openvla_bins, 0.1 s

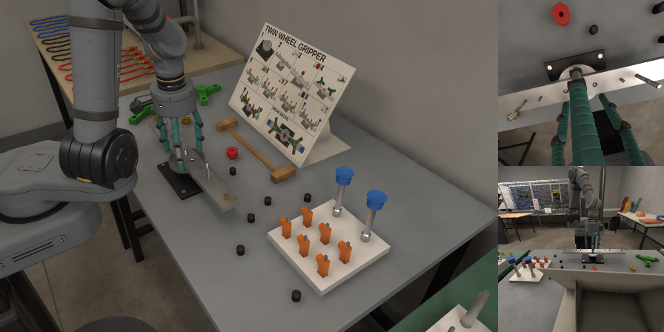R -173 -32 986, 1 77 64, 90 27 -35, 82. Base. Camera 1523, 0 -78 -63

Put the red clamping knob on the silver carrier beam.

130 121 125 128 124 125 164 128 128 128
